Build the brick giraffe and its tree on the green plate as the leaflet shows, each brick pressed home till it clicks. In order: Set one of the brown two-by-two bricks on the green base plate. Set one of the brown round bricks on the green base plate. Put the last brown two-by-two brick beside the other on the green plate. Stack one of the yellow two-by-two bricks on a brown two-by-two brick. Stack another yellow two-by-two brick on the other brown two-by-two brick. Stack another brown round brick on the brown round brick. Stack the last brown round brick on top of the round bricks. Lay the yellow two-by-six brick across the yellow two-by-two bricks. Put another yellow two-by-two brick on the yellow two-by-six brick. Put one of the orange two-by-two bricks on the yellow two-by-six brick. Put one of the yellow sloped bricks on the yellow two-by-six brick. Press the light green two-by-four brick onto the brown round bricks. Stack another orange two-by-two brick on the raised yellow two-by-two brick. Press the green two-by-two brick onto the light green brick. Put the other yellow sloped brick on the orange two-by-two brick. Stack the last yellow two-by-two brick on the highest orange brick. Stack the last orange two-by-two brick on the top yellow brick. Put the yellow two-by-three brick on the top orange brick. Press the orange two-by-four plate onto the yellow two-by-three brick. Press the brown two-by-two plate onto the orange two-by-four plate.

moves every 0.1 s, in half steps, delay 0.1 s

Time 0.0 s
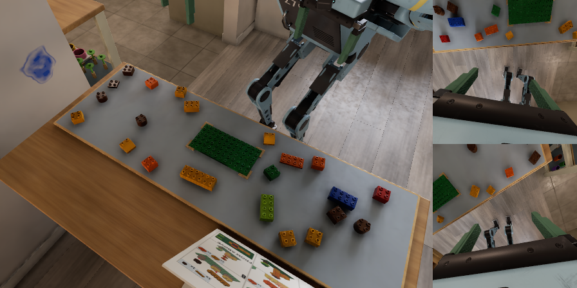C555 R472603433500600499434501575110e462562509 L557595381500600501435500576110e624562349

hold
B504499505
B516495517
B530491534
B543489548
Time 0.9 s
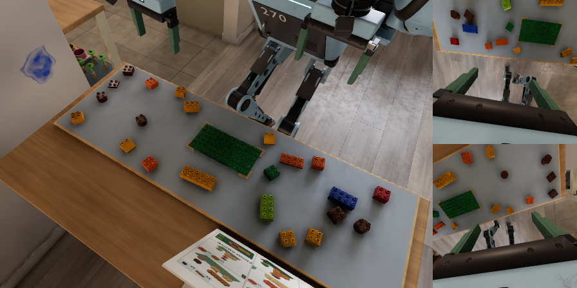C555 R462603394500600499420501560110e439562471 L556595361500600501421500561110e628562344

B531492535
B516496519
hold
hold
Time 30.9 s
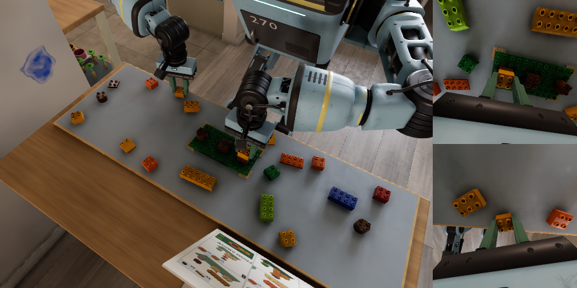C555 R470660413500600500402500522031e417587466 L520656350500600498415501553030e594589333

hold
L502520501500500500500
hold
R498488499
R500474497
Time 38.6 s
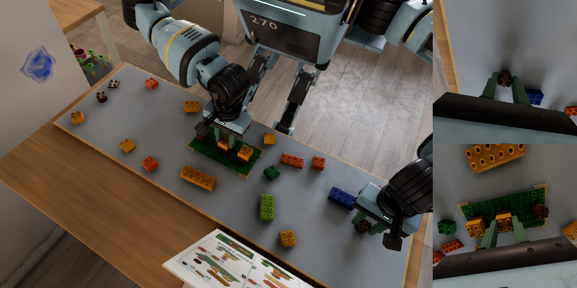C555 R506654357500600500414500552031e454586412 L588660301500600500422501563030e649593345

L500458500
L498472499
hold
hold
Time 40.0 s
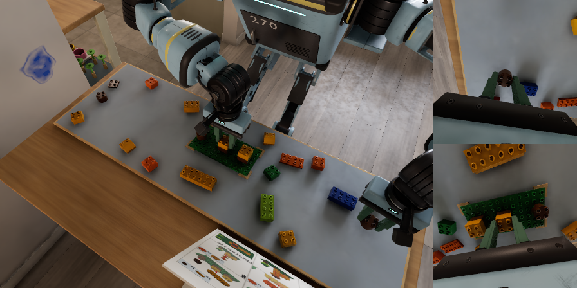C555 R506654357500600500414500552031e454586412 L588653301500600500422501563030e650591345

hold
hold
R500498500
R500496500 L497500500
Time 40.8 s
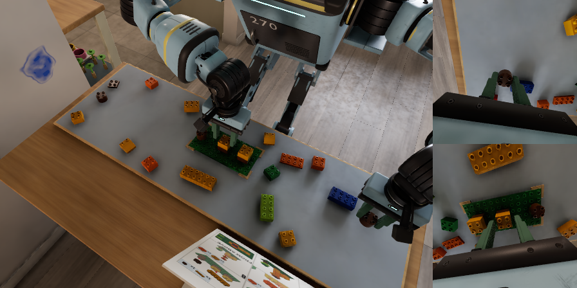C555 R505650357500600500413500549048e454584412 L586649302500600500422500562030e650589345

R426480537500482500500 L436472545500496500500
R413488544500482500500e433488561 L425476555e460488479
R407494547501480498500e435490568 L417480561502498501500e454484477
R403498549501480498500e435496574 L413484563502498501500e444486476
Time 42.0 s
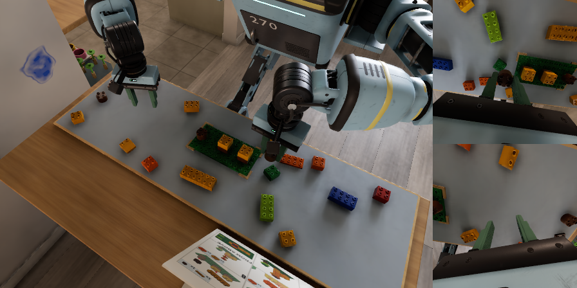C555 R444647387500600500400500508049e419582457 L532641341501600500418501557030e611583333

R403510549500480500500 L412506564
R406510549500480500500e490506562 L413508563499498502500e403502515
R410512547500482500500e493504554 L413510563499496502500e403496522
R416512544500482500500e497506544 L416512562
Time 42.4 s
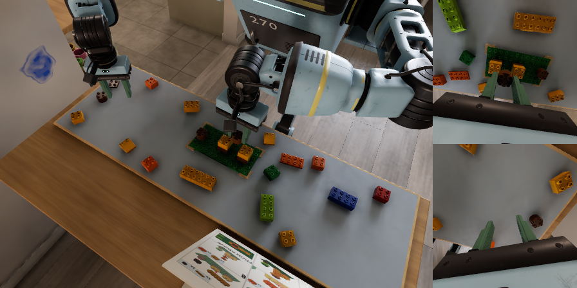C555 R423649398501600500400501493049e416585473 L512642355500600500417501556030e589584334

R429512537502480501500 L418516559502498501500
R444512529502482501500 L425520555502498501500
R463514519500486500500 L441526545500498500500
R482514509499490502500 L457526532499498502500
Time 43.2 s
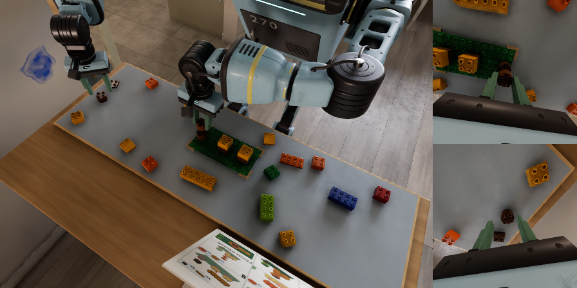C555 R407654406500600500403500476049e415587482 L490652370500600500415500553030e562589345

L500502500
hold
hold
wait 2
L500498500
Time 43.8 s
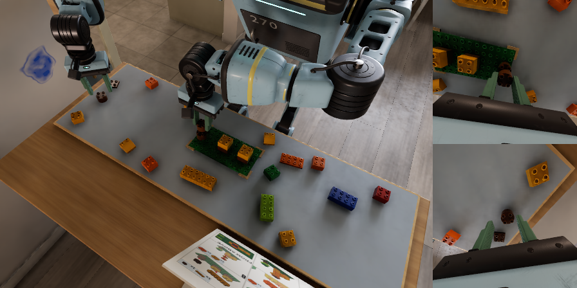C555 R407654406500600500403500476049e415587482 L490652370500600500415500553030e563589345

R502498501 L500498503
L500498503
hold
hold
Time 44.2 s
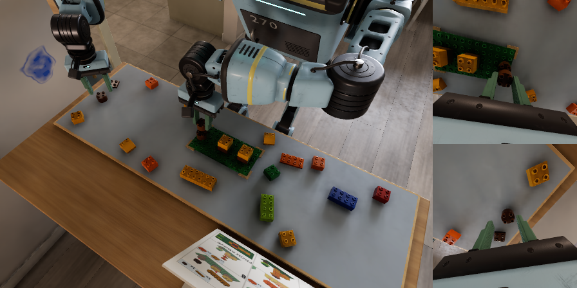C555 R407654406500600500403500476049e415587482 L490652371500600500415500553030e563589345

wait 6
R494508498500502500500 L498506496491502498500
R487514494500504500500 L496512492484504497500
R490522497 L495514493488502498500
R496528499500502500500 L498512493496500499500
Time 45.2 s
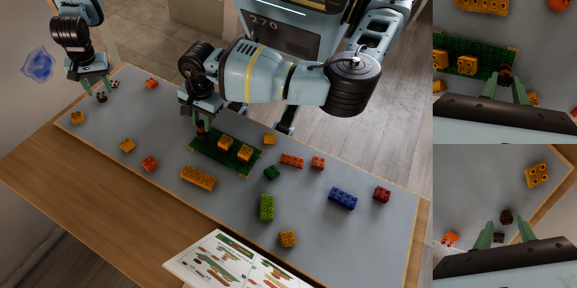C555 R406655406500600500402500478049e415588481 L490653370501600494416504554030e561589346

R500526500500502500500 L501508493
R501518498500502500460 L501504493
R500508500500500500460 L501504496503500500500
R500502500500500500460 L501508496504500501500
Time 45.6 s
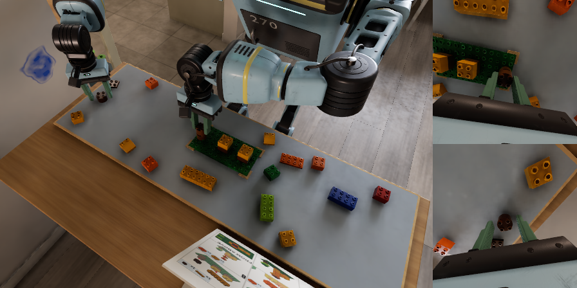C555 R405660406500600500402500479048e415590480 L490655369502600493416505554030e560589346

R500500500500500500467 L500516497509500502500
L501522498510500503500
L501520498
L501518498e501502498
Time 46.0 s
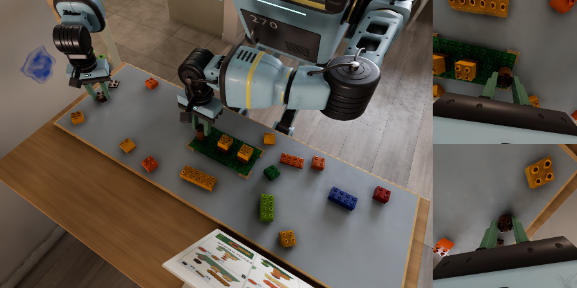C555 R405660406500600500402500479030e415590480 L490655369500600499416500554030e562591345

hold
R498498499
R498488499
R498476499
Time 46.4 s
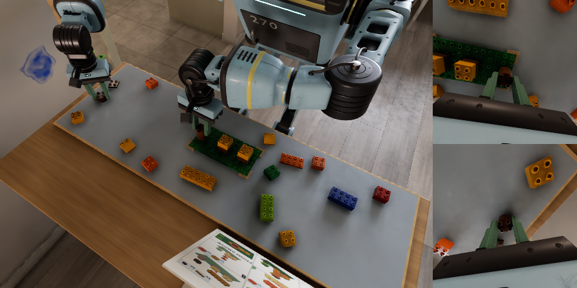C555 R405660406500600500402500479030e415590480 L490655369500600499416500554030e562591345

R500462497e500480503
R500456497
R498472499
hold
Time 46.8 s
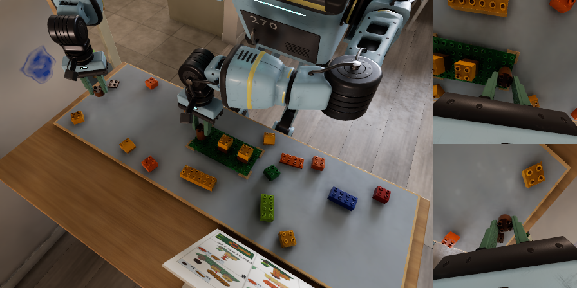C555 R405653406500600500402500479030e415587481 L490655369500600499416500554030e562591345

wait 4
R498502499
hold
hold
L500510500
L500502500503500500510
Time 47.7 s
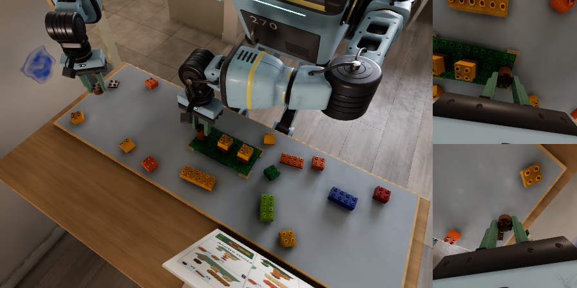C555 R405652406500600500402500479030e415587481 L490655369500600499416500554030e562591345

L500500500
L500498500500500500500
R500500500
R501500498500498500500
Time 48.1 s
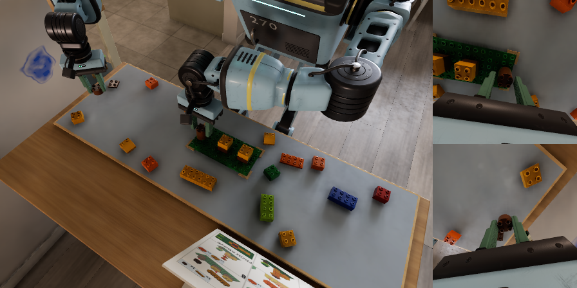C555 R405652405500600500402500479030e415587481 L490656368500600500416500554040e562591345

R512498495500492500500 L500488500
R526494488500484500500 L501472498500504500508
R540492481500480500500 L506462484500516500500
R553490474500480500500 L514460465500530500500
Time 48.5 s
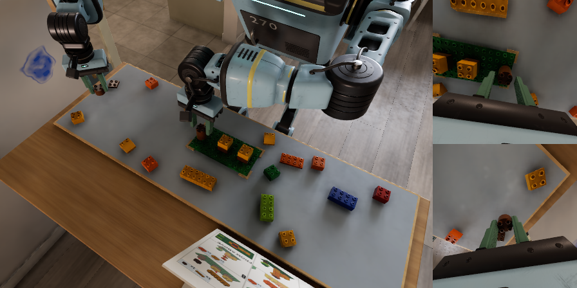C555 R408651404500600500404500473030e415586480 L490652369500600500417500556048e563589344

R568486469500480500500 L522464443500542500500
R579482465500480500500e503486463 L529470428500552500500e541482480
R586482460501480498500e505482454 L534478416500560500500e547484479
R590482458500480497500e508486447 L536484410500564500500
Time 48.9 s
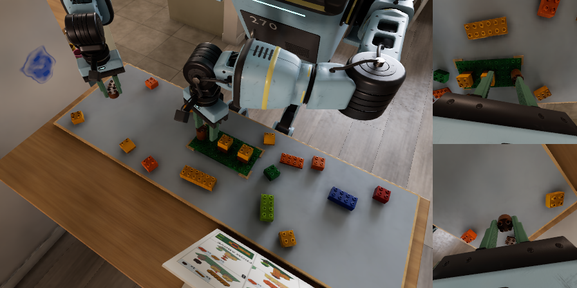C555 R422648398500600500409500458030e416585474 L494645357500600500438500578048e570585341

R591482457498480499500e511488444 L538488409501566498500
R590484458500480500500e513490441 L538492409500568497500
R590484458500480500500e519486435 L533494415498568499500
R590486458500480500500 L529498425500566500500
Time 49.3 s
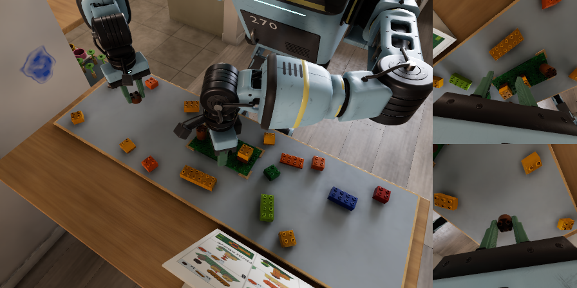C555 R443644389500600500417500445030e418582461 L503642337500600500483500599048e580585337

R592486460500480500500 L526502438500560500500
R592490460501480498500 L521506450497554500500
R590492458500480497500e537490429 L514504465497546500500
R590494458498480499500 L508506478500536500500
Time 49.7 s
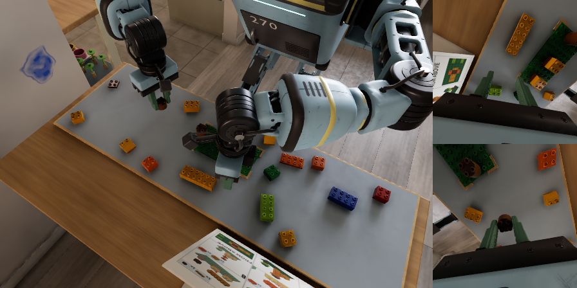C555 R463641380500600501426500432030e424580446 L508642323500600500529500596048e585586335

R585496462498480499500 L503504490500520500500
R577502465500480500500
R562512474500480500500
R544520479498480499500e527504468
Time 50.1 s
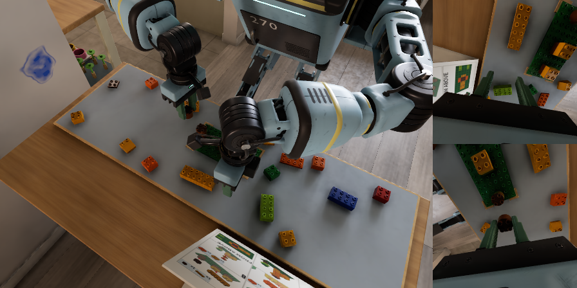C555 R482641371500600501438501422030e434579431 L510642320500600500545500589048e585587335

R523522488498486499500e515504482
R508522496e502512494
hold
hold
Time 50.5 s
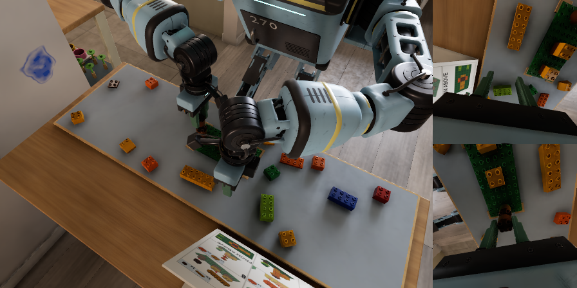C555 R489645369500600500446500416030e438581426 L510643320500600500545500589048e585587335

hold
R499502502
hold
hold
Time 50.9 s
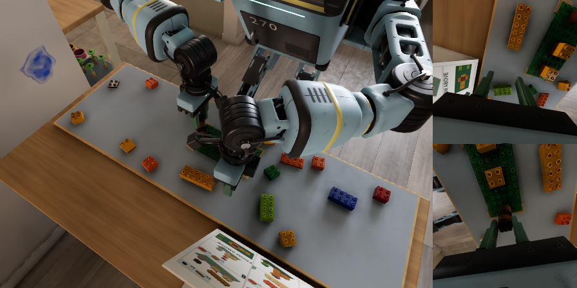C555 R489645369500600500446500416030e438581426 L510642320500600500545500589048e585587335

hold
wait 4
R503508497491500498500
R507516495484500497500
R505516497
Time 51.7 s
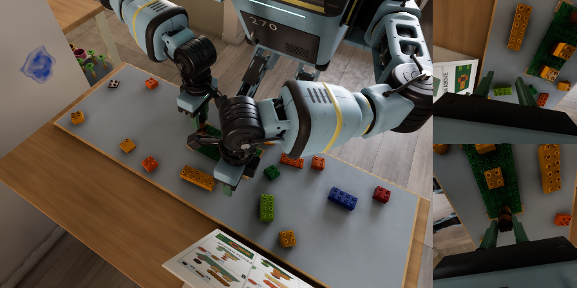C555 R489647368501600496446497416030e437582427 L510643320500600500545500589048e585587335

R504512495
R504506493
R502506494
R501506496
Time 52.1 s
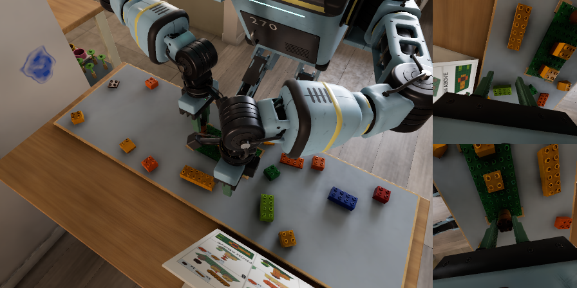C555 R490649367501600494446495416030e437583427 L510642320500600500545500589048e585587335

R500508497504498501500
R500516497509498502500
R500522500509500502500
R500520500507500501500
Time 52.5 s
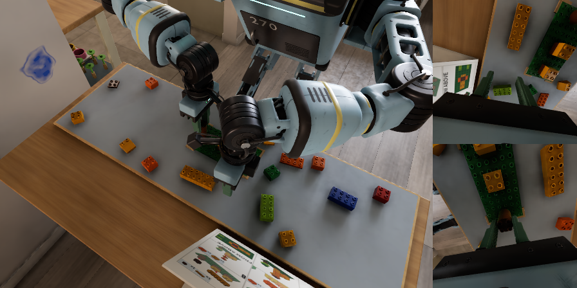C555 R490649367500600498446499416030e438584425 L510642320500600500545500589048e585587335

R500520500503500500500
hold
hold
R500510500
R500504500500500500510
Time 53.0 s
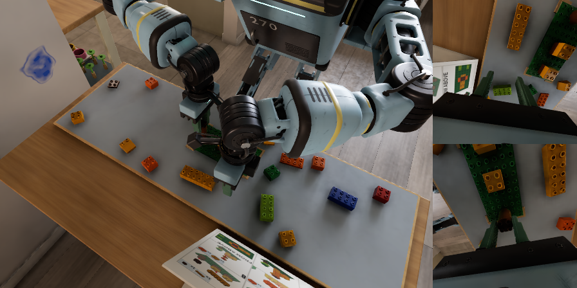C555 R490649367500600500446500416030e439584424 L510642320500600500545500589048e585587335

R500502500
R500500500
hold
R500496500 L499500502
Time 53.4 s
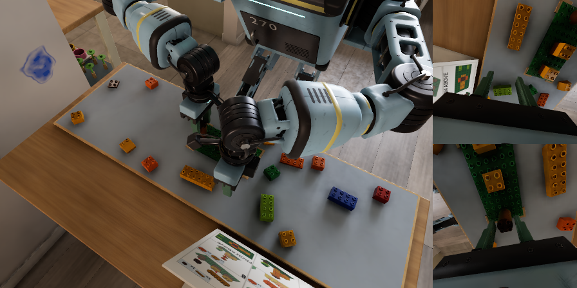C555 R490650367500600500446500416040e439584424 L510642320500600500545500589048e585587335

R498484499500502500500 L489504507e489494504
R492472501500504500508 L474508515
R469468505500508500500 L460512526
R446474512500514500500 L449518533
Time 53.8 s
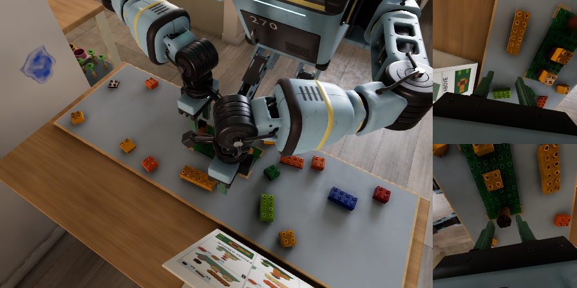C555 R488645367500600500445500417048e439582425 L506644322500600500545500589048e583586336

R422482515500516500500e463490547 L439522538
R405490519501516498500e459494555 L437528541
R395496522500516500500e460498560 L445532534e447514526
R393500522500516500500e464504558 L458532525
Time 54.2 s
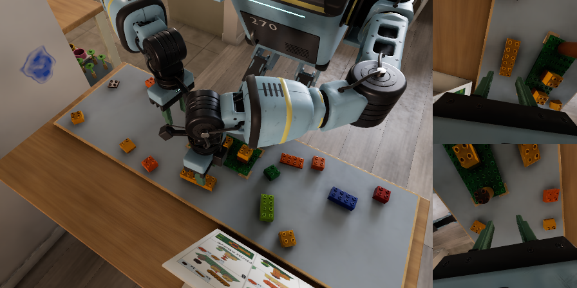C555 R470642371500600500435500424048e431580435 L493649330500600500545500589048e570590340

R394502520500516500500e469504555 L477528515
R393508522502518501500e474506549 L493528505
R394506520502518501500e478504547 L498512499
R395510522500516500500
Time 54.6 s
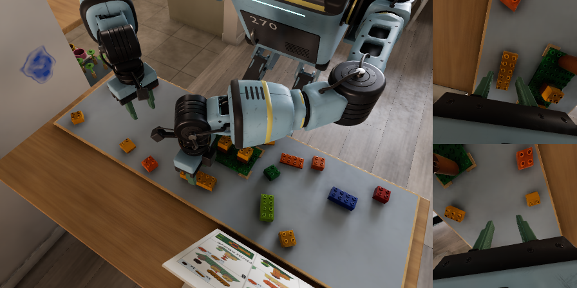C555 R446643375500600500425500433048e423581447 L488655333500600500545500589048e564593343

R393512522500516500500
R393512522499516502500
R394514520500516503500
R397516520502516501500e496504515
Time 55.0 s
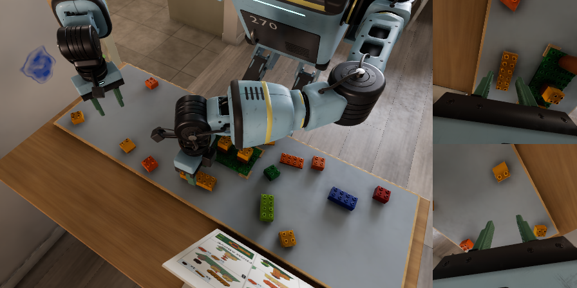C555 R422645380500600500418500443048e420584456 L488655333500600500545500589048e564593343

R401518518500516500500
R406518518499516502500
R423522516499516502500
R443520512500516500500
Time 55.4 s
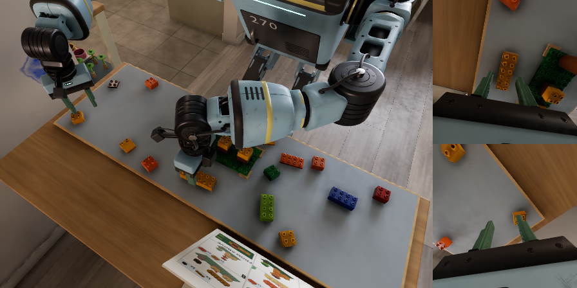C555 R400649384501600500411500454048e419586458 L488655333500600500545500589048e564593343

R466520506502512501500
R485520503500508503500
R494512500
hold
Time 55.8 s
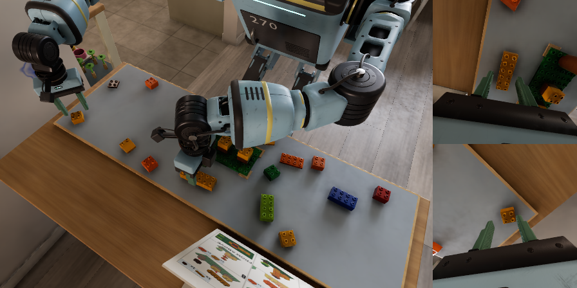C555 R393654385500600500408500461048e419589457 L488655333500600500545500589048e564593343

R500500500
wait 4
R502498501
hold
hold
hold
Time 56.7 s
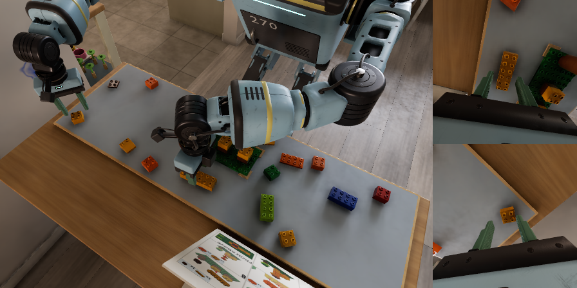C555 R394653385500600500408500461048e419589458 L488655333500600500545500589048e564593343

R495506493 L500512503
R489514488 L499522504
R492524491 L497528503
R497528495 L499526502
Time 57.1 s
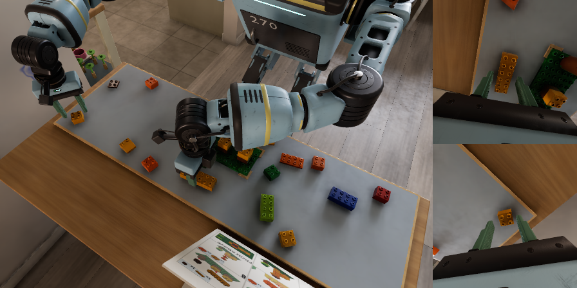C555 R392656384500600500408500461048e420590456 L488658333500600500545500589048e564594344

R498524499 L500520500
R500518500 L501512498
L500506500
L500502500
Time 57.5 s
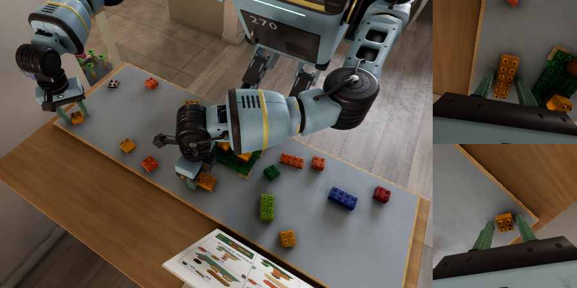C555 R392660384500600500408500461048e420593454 L488662333500600500545500589048e564597344

R500500500
R500500500500500500460 L500500500500502500460
R500502500500500500460 L500500500500502500460
R500500500500500500460 L500500500500500500460
R500500500500500500467 L500500500500498500466
